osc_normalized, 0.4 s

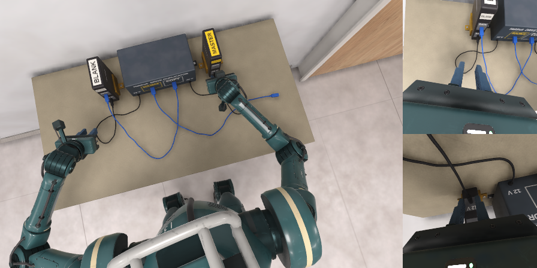R 585 -207 61, 60 -1 -80, 1 100 -1, 24. L 461 290 187, 54 -12 -83, -21 -98 0, 26. Base. Camera 216 -47 1054, 16 -4 -99, -26 -97 -1

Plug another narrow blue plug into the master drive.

[-0.243, -0.228, 0.198, 0.012, 0.008, -0.375, 0.50, 0.000, 0.000, 0.000, 0.000, 0.000, 0.000, 0.53, 0.000, 0.000, 0.000]
